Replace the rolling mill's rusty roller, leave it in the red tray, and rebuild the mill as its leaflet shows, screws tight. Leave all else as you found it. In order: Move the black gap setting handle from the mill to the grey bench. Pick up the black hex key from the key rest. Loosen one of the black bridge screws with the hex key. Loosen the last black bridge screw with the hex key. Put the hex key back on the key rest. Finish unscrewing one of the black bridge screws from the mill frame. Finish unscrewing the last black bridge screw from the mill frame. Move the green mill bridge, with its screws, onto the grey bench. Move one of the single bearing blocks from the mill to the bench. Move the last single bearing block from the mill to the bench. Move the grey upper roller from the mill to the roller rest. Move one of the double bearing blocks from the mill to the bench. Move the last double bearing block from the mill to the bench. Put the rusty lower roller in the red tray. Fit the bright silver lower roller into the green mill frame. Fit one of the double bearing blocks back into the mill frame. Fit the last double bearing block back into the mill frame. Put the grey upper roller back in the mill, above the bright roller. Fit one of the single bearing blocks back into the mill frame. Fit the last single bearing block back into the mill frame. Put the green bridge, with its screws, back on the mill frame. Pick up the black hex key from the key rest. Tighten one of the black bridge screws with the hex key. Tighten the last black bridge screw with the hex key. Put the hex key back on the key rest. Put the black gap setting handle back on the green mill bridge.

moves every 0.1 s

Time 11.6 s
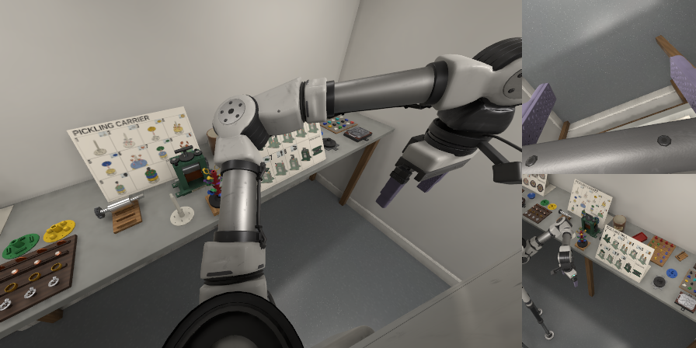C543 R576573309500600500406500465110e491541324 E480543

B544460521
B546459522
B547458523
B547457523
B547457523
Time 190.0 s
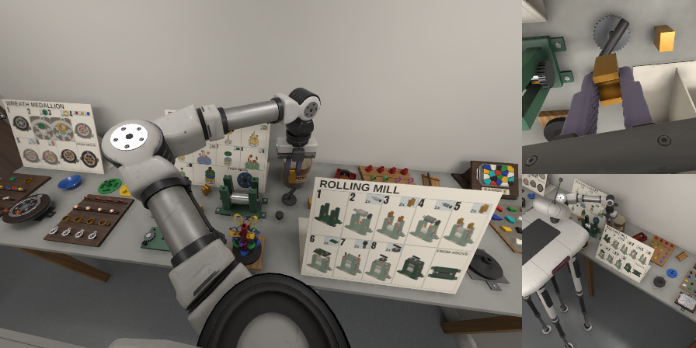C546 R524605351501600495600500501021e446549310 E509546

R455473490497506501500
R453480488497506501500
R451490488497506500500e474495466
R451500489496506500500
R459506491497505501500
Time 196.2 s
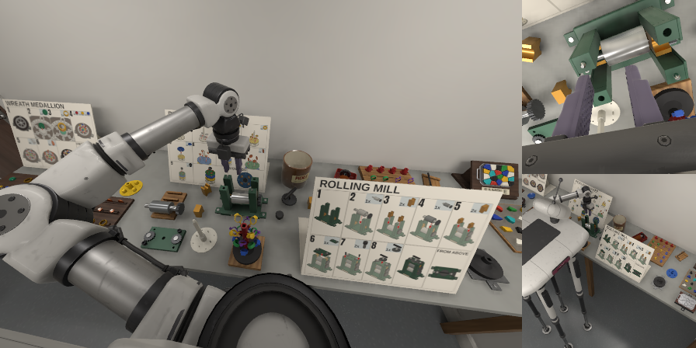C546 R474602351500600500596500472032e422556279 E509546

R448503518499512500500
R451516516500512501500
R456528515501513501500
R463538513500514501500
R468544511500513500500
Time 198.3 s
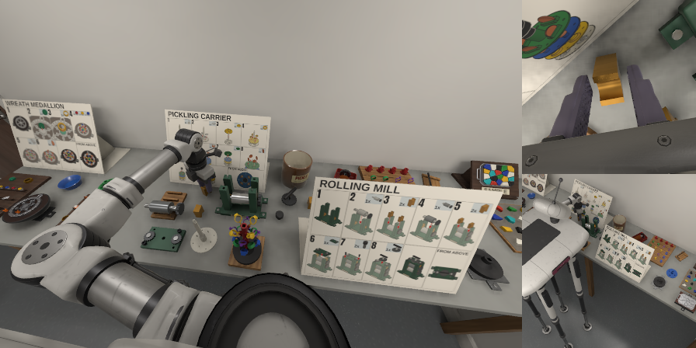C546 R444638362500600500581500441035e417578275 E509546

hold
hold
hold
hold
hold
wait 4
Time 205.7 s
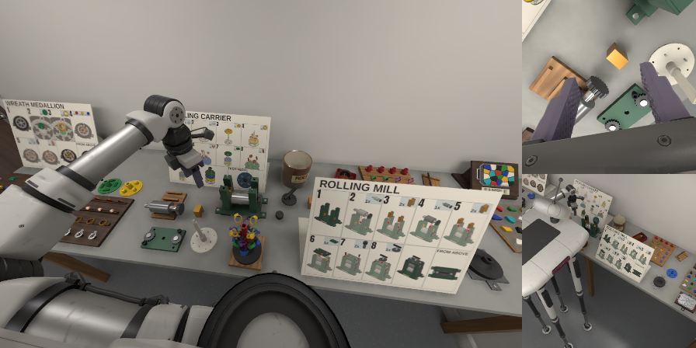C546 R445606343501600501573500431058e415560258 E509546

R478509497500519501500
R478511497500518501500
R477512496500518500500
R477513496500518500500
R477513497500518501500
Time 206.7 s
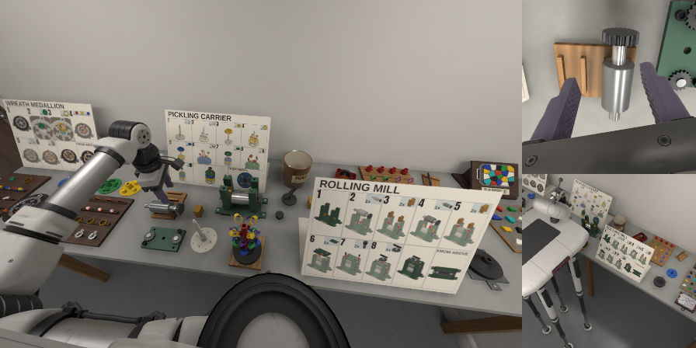C546 R420619339500600501513501401058e413571249 E509546

R478513496500518500500
R480512497500516500500
R483509498500513500500
R489506499500508500500
R496502499500504500500
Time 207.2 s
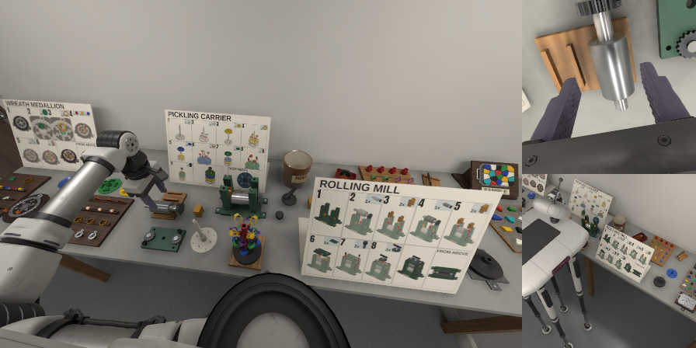C546 R412624338501600501490501401058e412575247 E509546

hold
R500500500
hold
R500505500
R500512499499500501500
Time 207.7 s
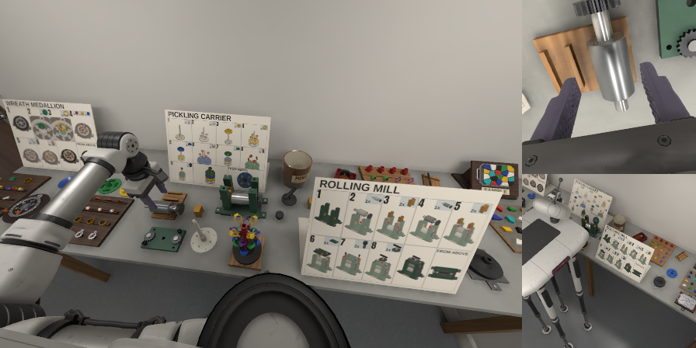C546 R412625338500600501489501401058e412575247 E509546

R499520499e499513499
R499524499
R500524499
R500520500
R500513500
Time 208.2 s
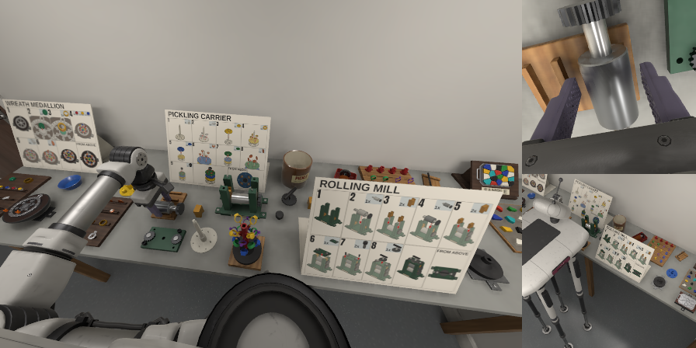C546 R412637337500600500489500401058e412581247 E509546

R499506500
hold
R500500500
R501500500500500500460
R500500500500500500460
R500500500500500500460
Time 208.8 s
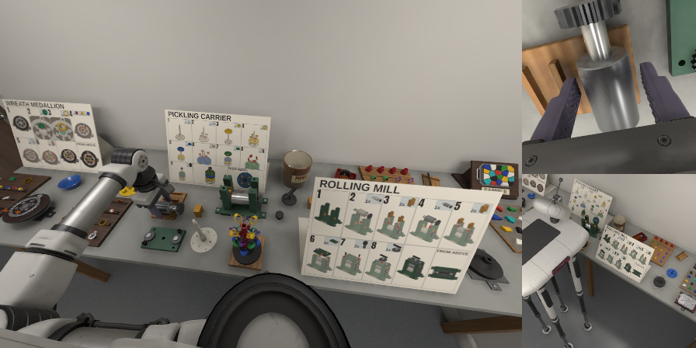C546 R412637337500600500489500401056e412582247 E509546

hold
R500500500500500500460
R500500500500500500490
R500500500500500500490
R500500500500500500490
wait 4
R501486500
R505471500
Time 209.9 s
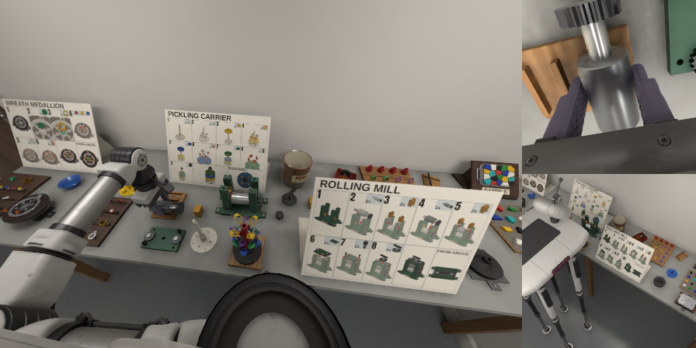C546 R412635337500600499489499401042e413581246 E509546

R517459502
R530455503
R539456505
R542459505
R544462505500501500500e504468512
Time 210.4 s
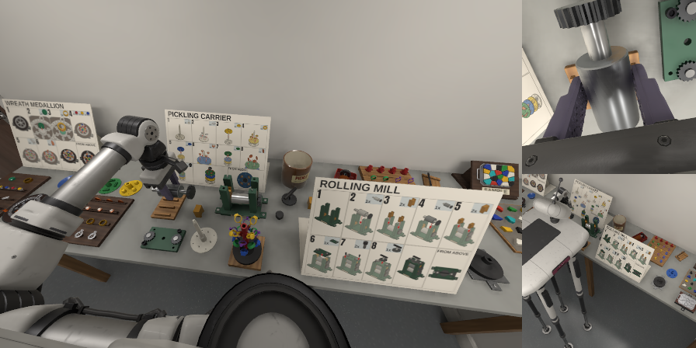C546 R430614339500600500489500401042e413570251 E509546

R545463505e506465514
R547466505e507470518
R550471506e507479522
R552478507e507483524
R554484507e509485528
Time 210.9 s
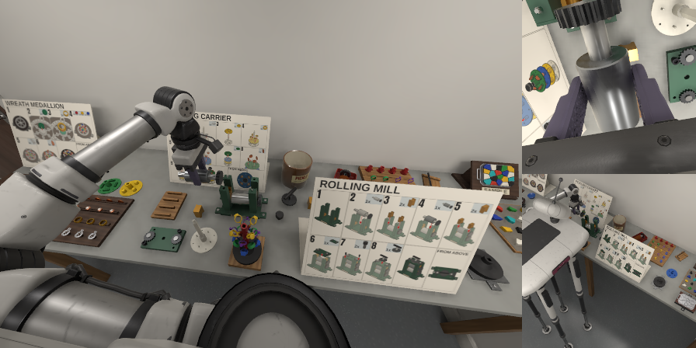C546 R455601342499600499489499401042e416557261 E509546

R555491506e510488530
R556496506e511490531
R552502506e512493532
R545508505e511497529
R528514504e507502520
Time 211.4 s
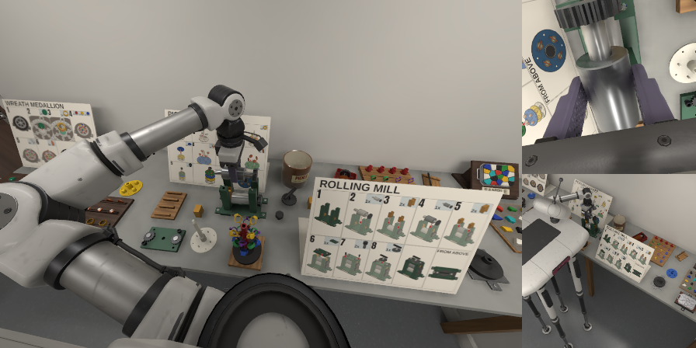C546 R482603345499600499489499401042e422553277 E509546

R513517502e501507509
R503511500e499505502
Re499501499
hold
hold
R500497500
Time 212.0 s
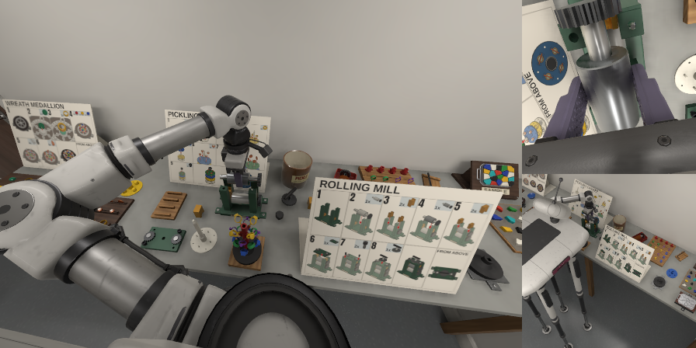C546 R483608346499600500489499401042e422555279 E509546

hold
R500498499
R500500497501500501500
R500503497
R500507498
R500507499
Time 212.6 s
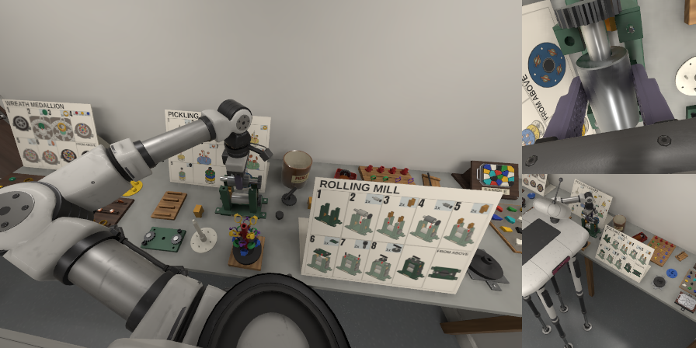C546 R483611345499600500489500401042e422556279 E509546

R500503500
hold
hold
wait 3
R500496498
hold
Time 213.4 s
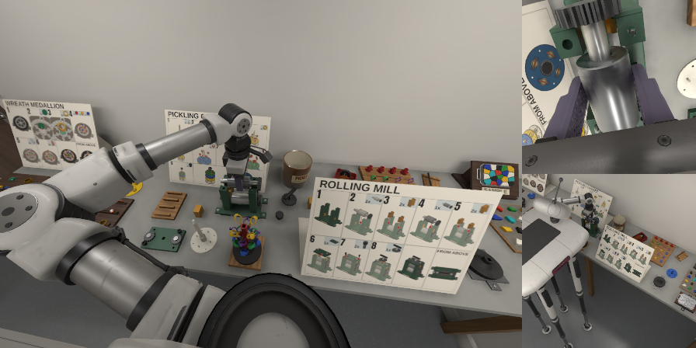C546 R483612345499600500489500401042e422556279 E509546

hold
hold
R500506500
R500516500
R500519500
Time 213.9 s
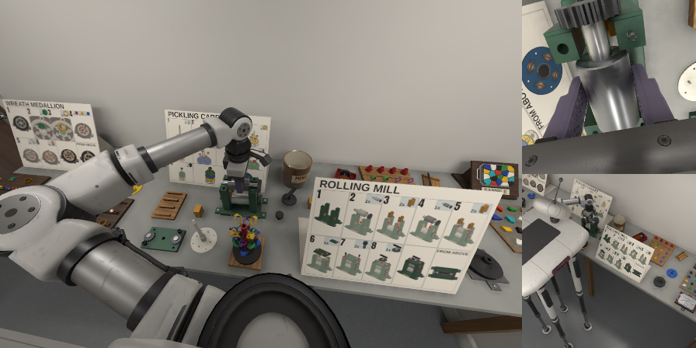C546 R483616345498600500489500401042e421558279 E509546

R500515500
R500513500
R501512500
R500507499
R500500499
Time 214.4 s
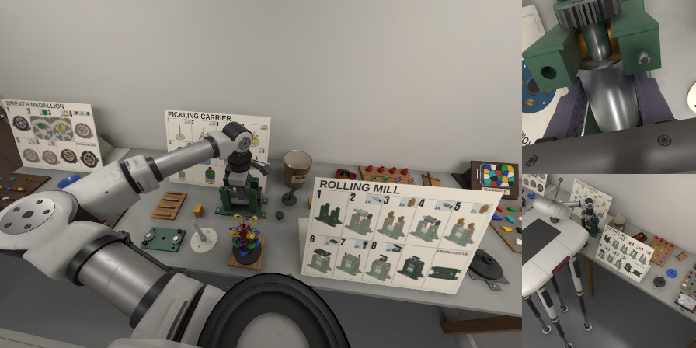C546 R483624345499600500489500401042e421562280 E509546

hold
hold
R500500500500500501514
hold
hold
R500500500500500500500
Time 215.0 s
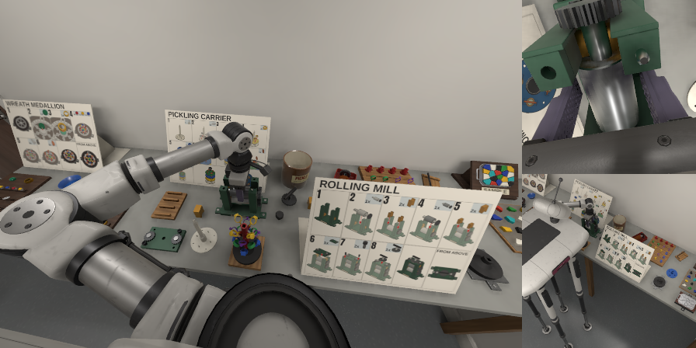C546 R483624345498600500489500401056e421562280 E509546

hold
hold
R500493499
R500480499
R501467499
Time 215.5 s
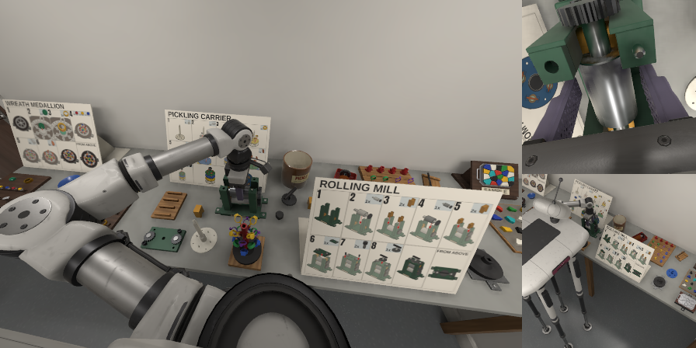C546 R483621345499600500489500401056e421560280 E509546

R503460500
R508464500500496500500
R516474500500489500500
R522484500500484500500
R526488500500482500500
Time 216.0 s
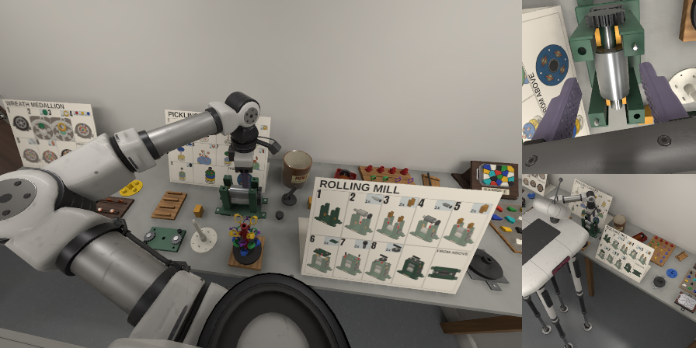C546 R489605345498600501502501400056e425551282 E509546

R529492500500481499478
R531496500500481499500
R530500501500482499500e513501522
R528504501500482500500e511508523
R526507500500481500500
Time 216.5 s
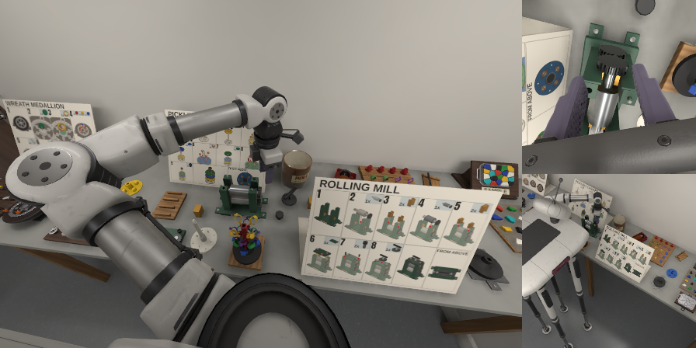C546 R503603345499600500532500405044e432548293 E509546

R524508500500481500500
R524510500501482499500e512500516
R524512501501482499500e511511520
R525514501500481499500e512513521
R525515500500481499500e515506519
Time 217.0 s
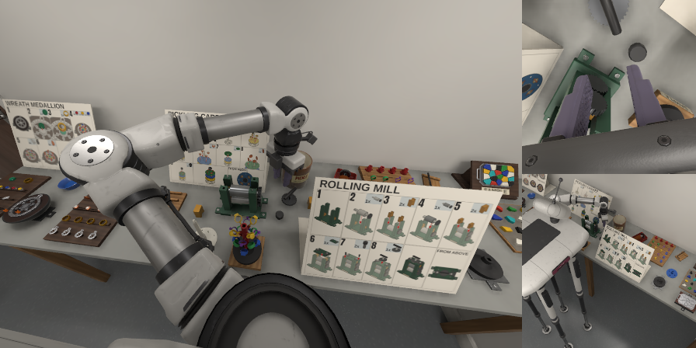C546 R518609345499600500565501424034e439549302 E509546

R526516500500482500500
R526516500500482500500
R526516501500482499500
R525516501501481499500
R526515500501481500500
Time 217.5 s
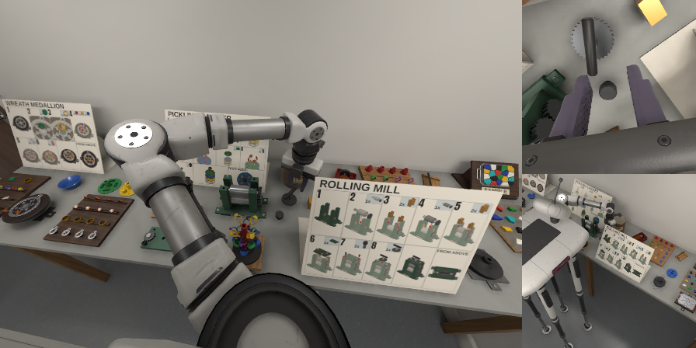C546 R531618346499600500587500451034e448549312 E509546

R526515500500482500500
R526516500500482499500
R525516500501482499500
R522513500501484499500
R518510500500487500500
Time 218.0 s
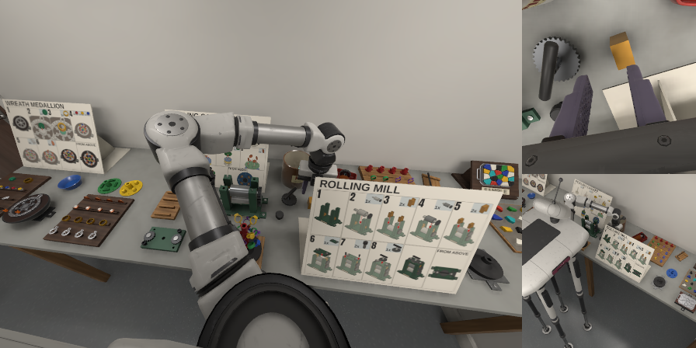C546 R543625345500600500598500478034e459550320 E509546

R512507500500491500500
hold
hold
hold
R501512501
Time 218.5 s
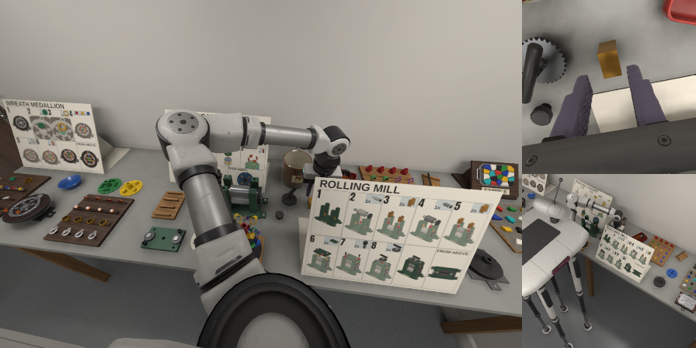C546 R547627346500600501599500489034e462550322 E509546

R502524501500500499500
R502528501
R501525501
R500515500
hold
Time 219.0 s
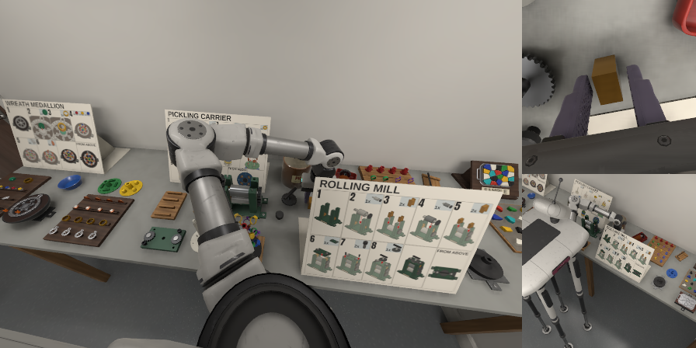C546 R548639346500600500599500489034e463556324 E509546

R500500500
R500499500500499500466
hold
R500500500
hold
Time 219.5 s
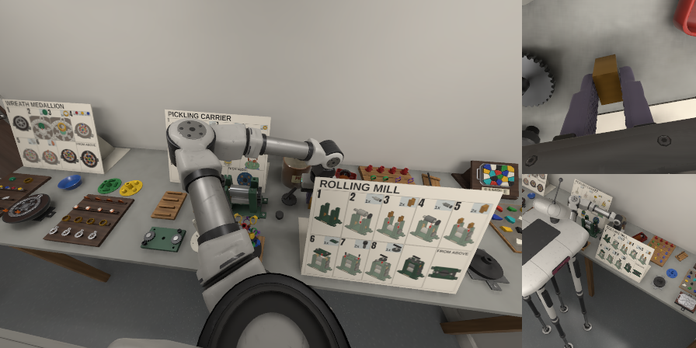C546 R548639346500600500599500490021e463556324 E509546

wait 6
R500501501
hold
hold
hold
R500488500
R497474500
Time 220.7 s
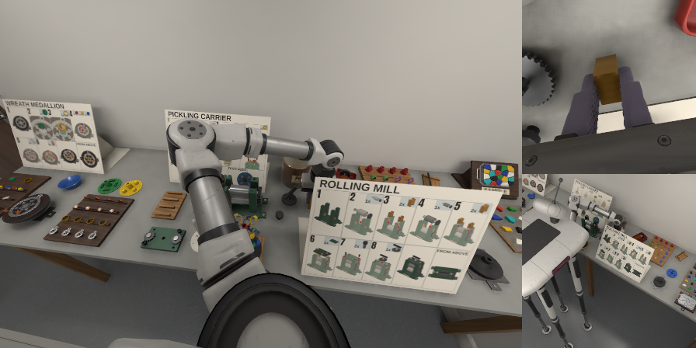C546 R548637346500600500599500490020e463555324 E509546

R489463500499501500500
R479459499498501500500e481485484
R472458499497500501500e474495483
R468459499497500501500e472502482
R466460499e473497479
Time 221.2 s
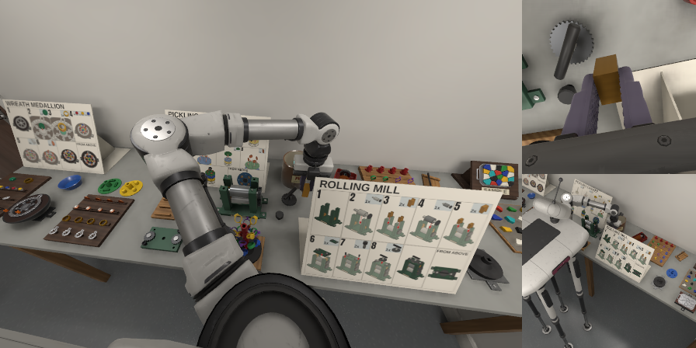C546 R537617346500600497599500489020e453550315 E509546

R465461499497500500500e476491477
R462463498497500501500e477490476
R459468499497501501500e478492475
R454476499497501501500
R451484499497500501500
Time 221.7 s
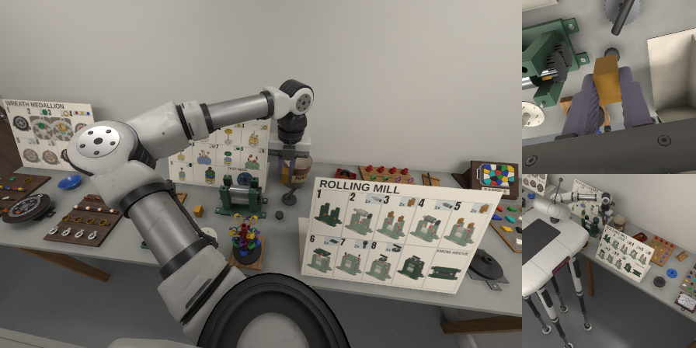C546 R516599345499600493599500488020e440546302 E509546

R450493499497500501500
R451501499497500500500
R461508499497500500500
R473510499e489502484
R487507500e496496491
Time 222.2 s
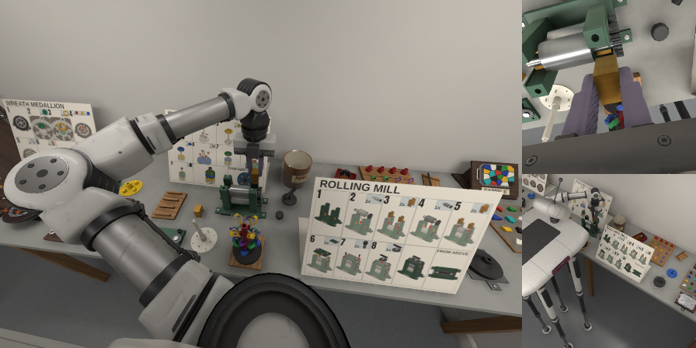C546 R494600344499599488599499488020e429549289 E509546

R496503500
R499500500
hold
hold
hold
R501503500
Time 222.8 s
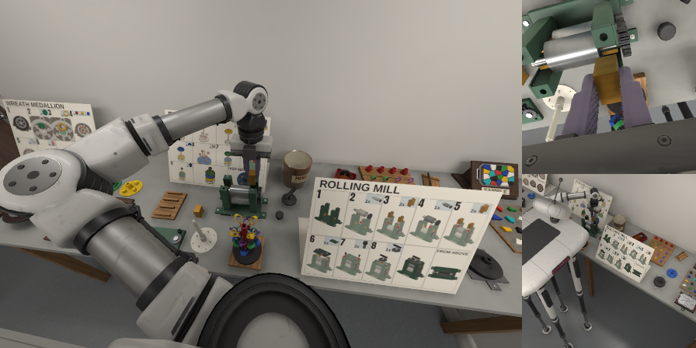C546 R493601344499599488599499488020e429548288 E509546

R501506501500500501500
R500508501
R500507500
R500506500
R500504500
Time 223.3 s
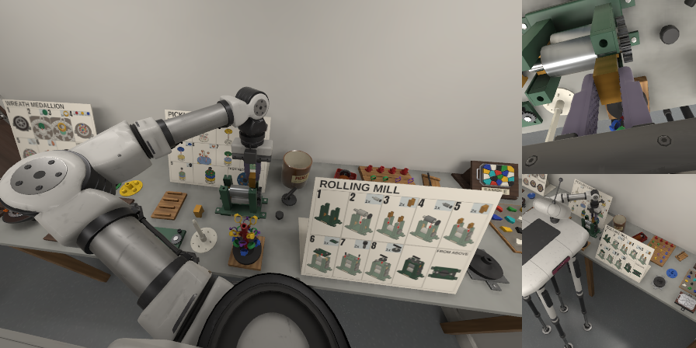C546 R493605345498599488599500488020e429550289 E509546

R500502501
R500500502
R500499502501500500500
R500500502
R500501501504500499500
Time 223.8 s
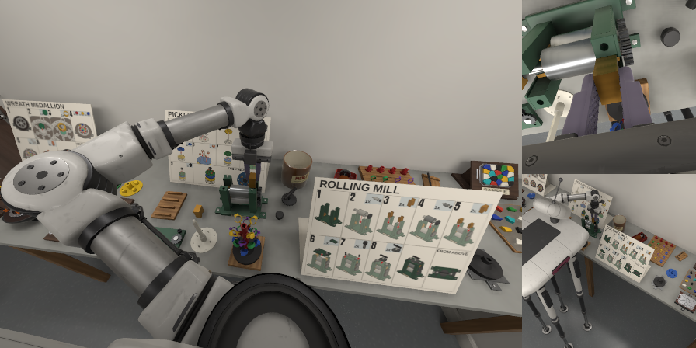C546 R493605345498599488599500488020e429550290 E509546

R500503500508500499500
R500504499509500499500
R500503500508501499500
hold
R500500501
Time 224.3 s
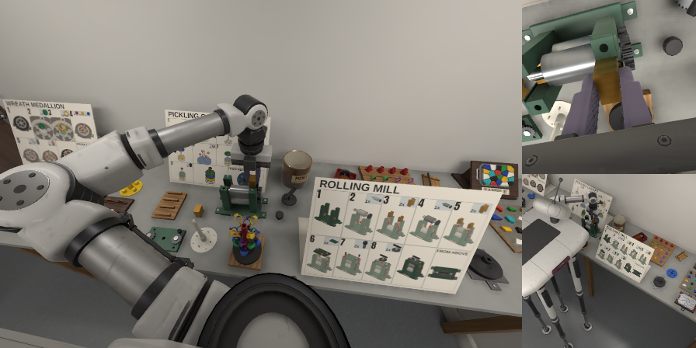C546 R493607344500600500599500487020e426551285 E509546

hold
hold
R501510500
R502519500
R501521500
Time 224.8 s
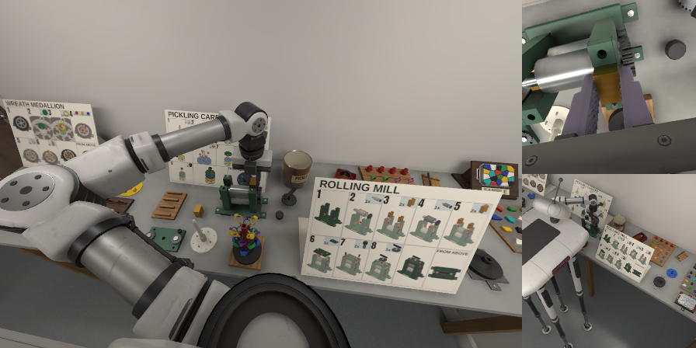C546 R493612344499600500599501487020e425553285 E509546

R500516501
R500509501
hold
hold
R500501500500500500512
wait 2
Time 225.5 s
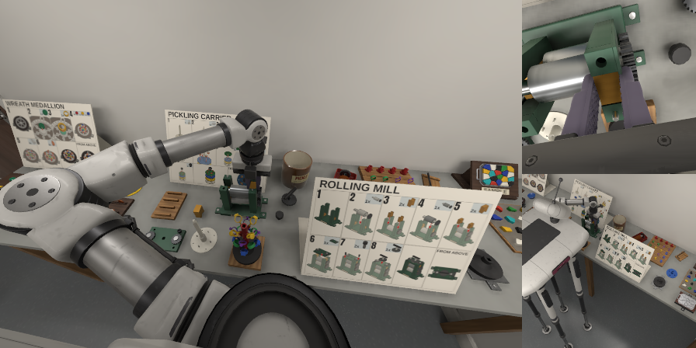C546 R493616344500600500599500487024e425555285 E509546

hold
hold
hold
R500497500
R498486500
R492475499
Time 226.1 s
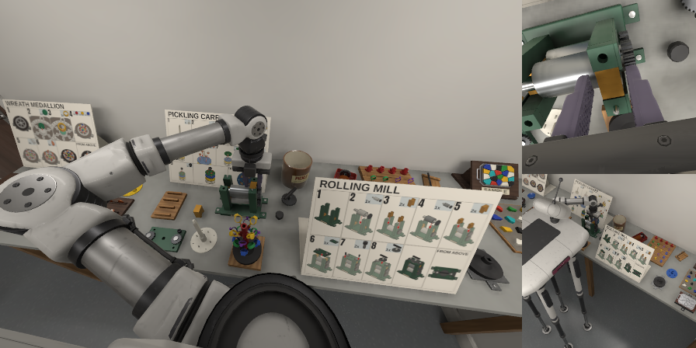C546 R493612344500600500599500487032e425554285 E509546

R477471496
R461474493
R450481492500499500500
R447489492
R447499492
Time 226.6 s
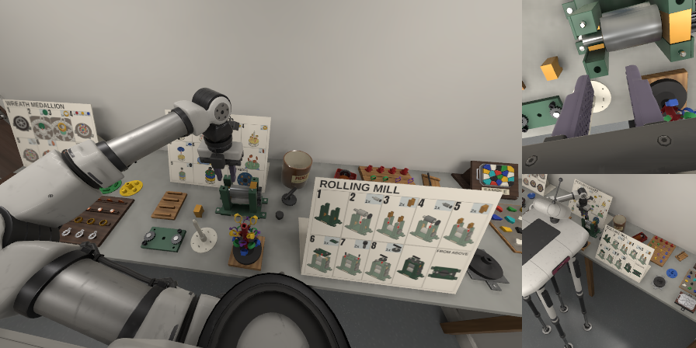C546 R470602341500600500599500488032e419552269 E509546

R448510492
R454524493
R460535494
R466541495
R471543496
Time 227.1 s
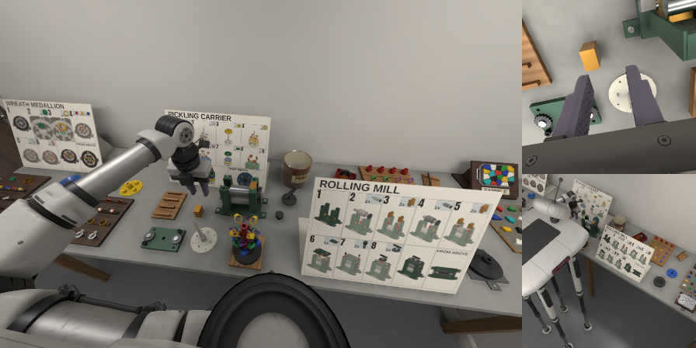C546 R448618337500600500599500488032e414562254 E509546

R478537497
R484528497
R491515498
hold
R500500500
hold
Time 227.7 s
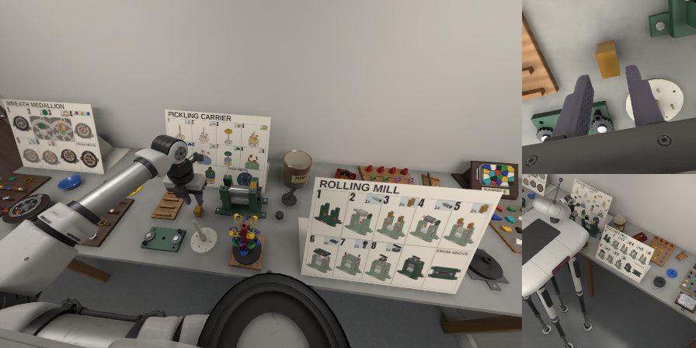C546 R443628336500600500599500488032e413568250 E509546

hold
hold
R500512501500499500500
R500523501
R500528501e499517502
R500525500e499515500
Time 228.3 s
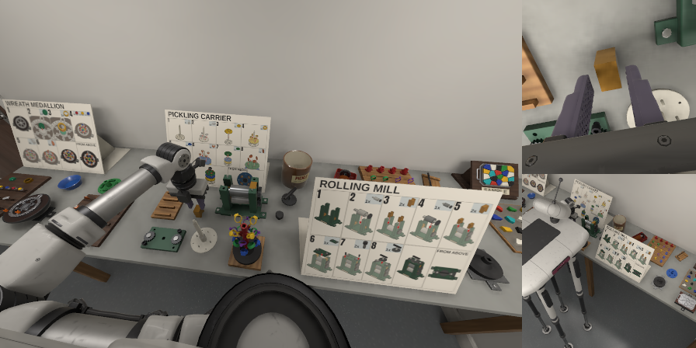C546 R443635336500600500599500489032e413572251 E509546

R500515500e499511499
R500505500e500505501
hold
R500501500500500500468
hold
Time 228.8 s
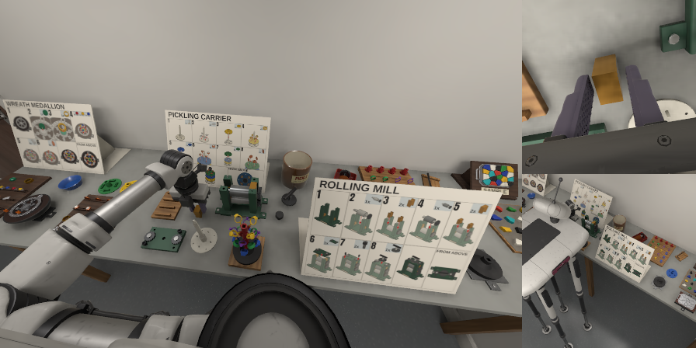C546 R443639336500600500599500489032e412575251 E509546

hold
hold
hold
hold
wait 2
R500486500
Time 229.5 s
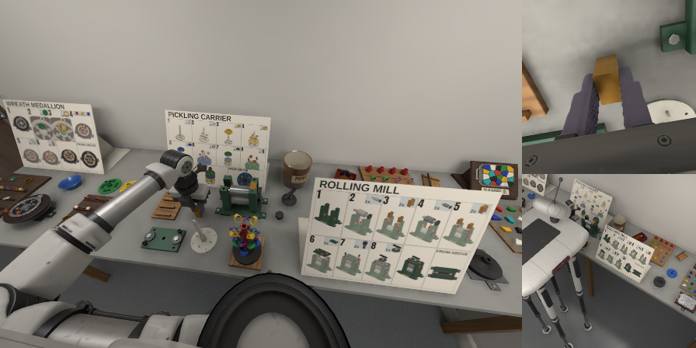C546 R443639336500600500599500489020e412575251 E509546

R502471500
R508458502499500500500
R514452505497500500500
R518450507496500500500
R521450508496500500500
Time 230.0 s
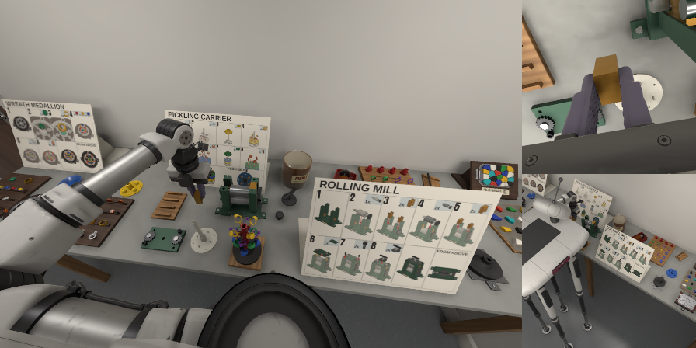C546 R449616339500600496599500489020e414564256 E509546

R523451509496500501500
R527454510496501501500
R534465513496501500500
R539479516496500500500
R534497515497500500500
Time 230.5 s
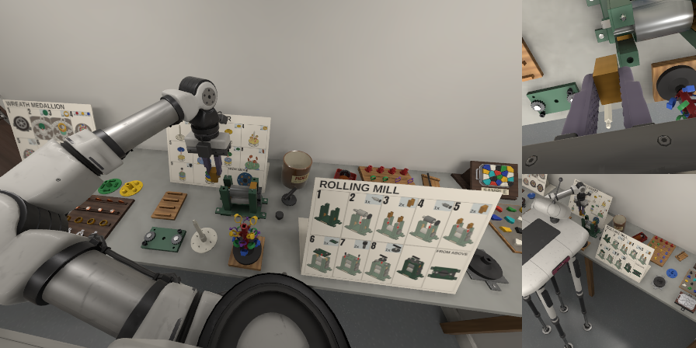C546 R466598346499599489599500488020e421551272 E509546

R525509510498500500500
R512509505
hold
hold
hold
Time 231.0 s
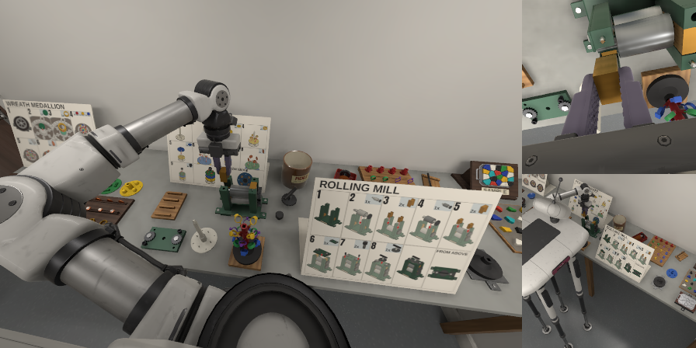C546 R470601347499599488599500489020e423551278 E509546

R501503500
R501507499
R500509499
R499508500
R500506500
